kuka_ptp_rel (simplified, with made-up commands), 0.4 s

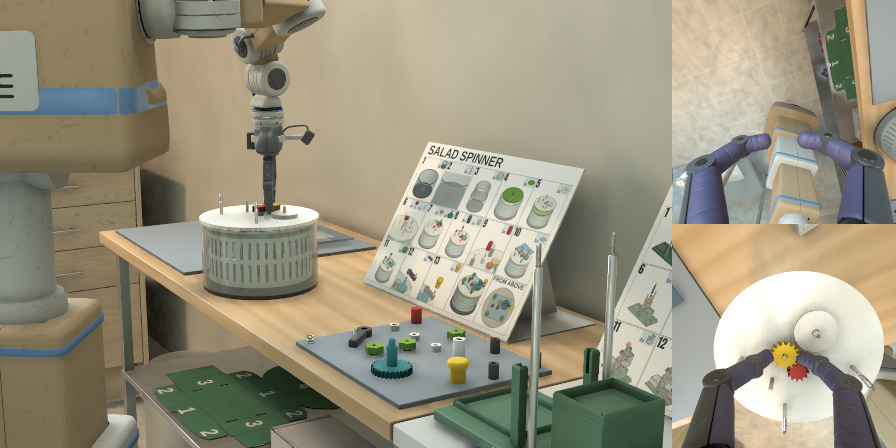R joints 93 21 -118 60 -66 15 -53, 496 -288 159, 2 0 -100, -100 -9 -2, 25, tips 0 -20 145, 0 21 146. L joints 106 6 -120 63 -73 27 -105, 481 177 252, -2 1 -100, 32 -95 -2, 26, tips 0 22 130, 0 -21 130. Torso joints 634. Base. Camera -1320 -586 500, 97 9 -21, 9 -100 -1

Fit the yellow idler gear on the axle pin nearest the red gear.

R: GRIP(38.5)
R: SET_thumb({thumb_x 0.0, thumb_y -15.7, thumb_z 2.9})
R: SET_index({index_x 0.0, index_y 17.4, index_z 2.5})
L: GRIP(27.0)
